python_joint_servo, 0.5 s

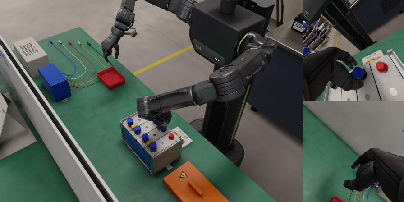R joints 119 77 -117 129 -114 65 -123, 465 -287 268, 0 0 -100, 100 1 0, 21, tips 13 16 105, 13 62 105, 5 36 62, -9 34 56, -18 33 50. L joints 102 20 -128 78 144 -80 -127, 461 101 154, 0 0 -100, 96 29 0, 37, tips 12 -15 104, 20 -64 105, 5 -64 106, -9 -34 55, -18 -33 50. Torso joints 711. Base. Camera 959 684 1055, -42 -57 -71, -80 60 0
right.servo_j([2.082, 1.351, -2.036, 2.255, -1.997, 1.136, -2.145])
right.gripper.move(0.021)
right.move_thumb(0.013, 0.016, 0.105)
right.move_index(0.013, 0.062, 0.105)
right.move_middle(0.005, 0.036, 0.062)
right.move_ring(-0.009, 0.034, 0.056)
right.move_little(-0.018, 0.033, 0.050)
left.servo_j([1.788, 0.345, -2.241, 1.363, 2.522, -1.391, -2.210])
left.gripper.move(0.037)
left.move_thumb(0.012, -0.015, 0.104)
left.move_index(0.020, -0.064, 0.105)
left.move_middle(0.005, -0.064, 0.106)
left.move_ring(-0.009, -0.034, 0.055)
left.move_little(-0.018, -0.033, 0.050)
torso.move(0.711)
base.move(0.000, 0.000, 0.000)

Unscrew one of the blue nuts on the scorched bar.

right.move_thumb(0.012, 0.016, 0.105)
right.move_index(0.013, 0.062, 0.106)
left.servo_j([1.786, 0.344, -2.240, 1.360, 2.521, -1.391, -2.210])
left.gripper.move(0.026)
left.move_thumb(0.012, -0.020, 0.104)
left.move_index(0.020, -0.059, 0.105)
left.move_middle(0.005, -0.056, 0.105)
